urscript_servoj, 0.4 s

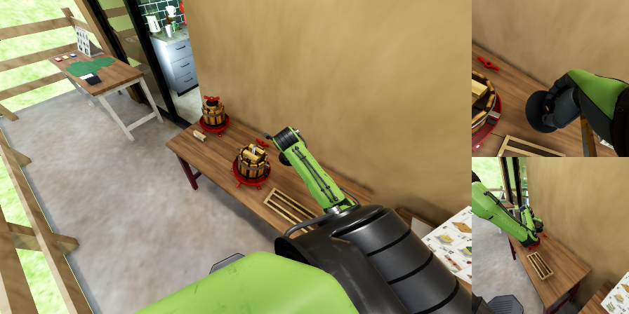R joints 5 37 111 -105 68, 436 -431 321, -5 -5 -100, 37 -93 3, 28, tips 14 27 124, 23 70 125, 6 70 125, -10 43 56. Torso joints 934. Base. Head -23 53. Camera 120 -31 901, 56 -24 -80, -39 -92 0
servoj([0.0918, 0.6470, 1.9431, -1.8351, 1.1800])
rq_move(181)
set_thumb([0.014, 0.027, 0.124])
set_index([0.023, 0.070, 0.125])
set_middle([0.006, 0.070, 0.125])
set_ring([-0.010, 0.043, 0.056])
set_torso([0.934])
set_base([0.000, 0.000, 0.0000])
set_head([-0.4003, 0.9193])

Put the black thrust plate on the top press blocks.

servoj([0.0933, 0.6466, 1.9412, -1.8335, 1.1715])
rq_move(220)
set_thumb([0.016, 0.052, 0.116])
set_index([0.022, 0.059, 0.122])
set_middle([0.006, 0.057, 0.121])
set_base([0.073, 0.006, 0.1643])
set_head([-0.3989, 0.9197])
